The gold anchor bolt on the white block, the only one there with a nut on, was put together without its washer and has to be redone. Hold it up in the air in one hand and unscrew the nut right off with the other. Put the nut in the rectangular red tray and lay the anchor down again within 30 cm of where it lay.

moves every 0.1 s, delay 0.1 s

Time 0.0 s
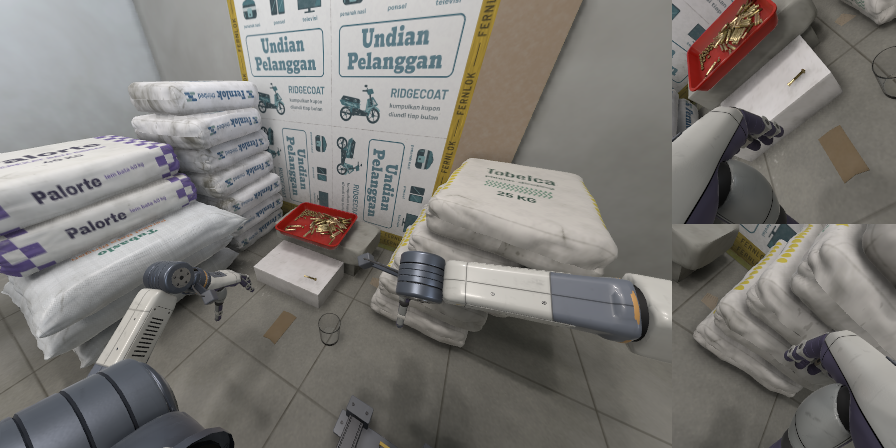C534 R544615336500600500550500586096t515488623i521606624m504606625r487607622l472604602e601549272 L426641358500600500450500414096t515512623i521394624m504394625r487393622l472396602e400622263 E530534

hold
B505500506
B516500521
B531500539
B542499553
B546497558
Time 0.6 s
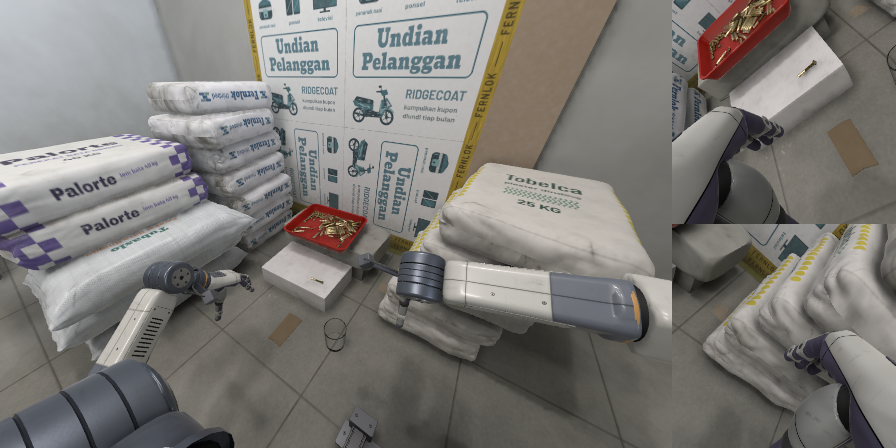C534 R545615336500600500550500586096t515488623i521606624m504606625r487607622l472604602e602549272 L426641358500600500450500414096t515512623i521394624m504394625r487393622l472396602e400623263 E530534

B542496554
B531496540
B515497520
hold
hold
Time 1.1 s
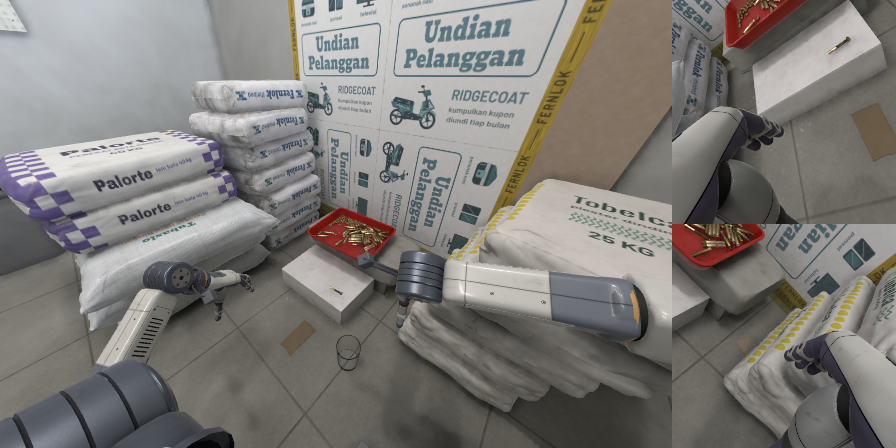C534 R544615336500600500550500586096t515488623i521606624m504606625r487607622l472604602e601548271 L425641357500600500450500414096t515512623i521394624m504394625r487393622l472396602e400622263 E530534

hold
hold
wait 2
Li499500500m500504500
Li498500500m500524497r500516501l500505502
Li496500500m501551480r500543492l502529507
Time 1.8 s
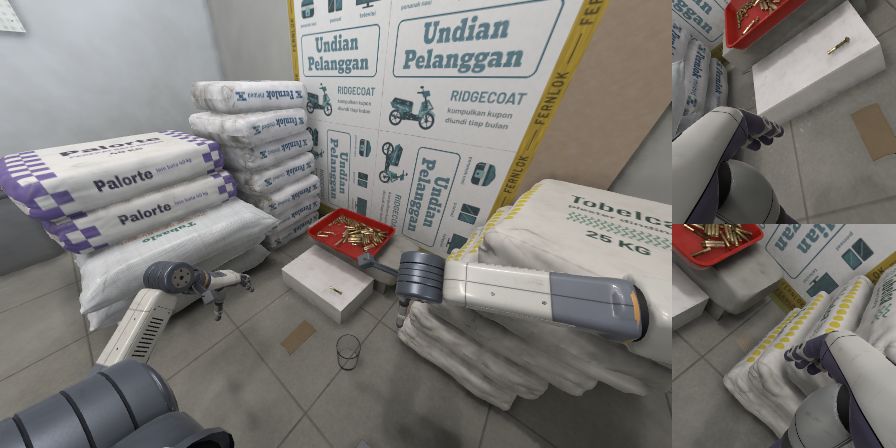C534 R544615336500600500550500586096t515488623i521606624m504606625r487607622l472604602e602549272 L426641358500600500450500414096t515512623i521394624m504396625r487393622l472396602e400622263 E530534

Li495500500m502555456r502562465l506558491
Lm502535456r503549448l507559464
Lm501513473l504534455
Lr501504479l501508466
Lm500501495l500500488
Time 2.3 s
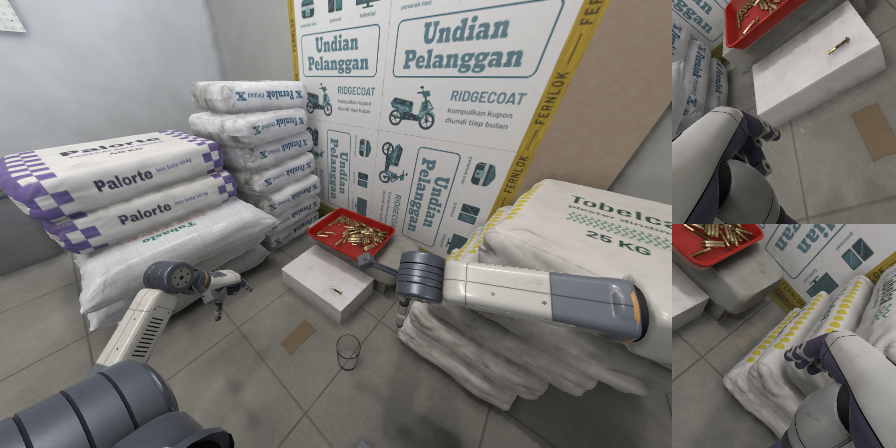C534 R545615336500600500550500586096t515488623i521606624m504606625r487607622l472604602e602549272 L426641358500600500450500414071t515512623i515396624m506456579r490461572l478462569e400622263 E530534

Lr500499495l501500495
hold
Ri501500500m501500500r500484501l500495502 Lr500500498
Ri502500500r500456492l502471507 Ll500499499
Rm502500500r502438465l506442491
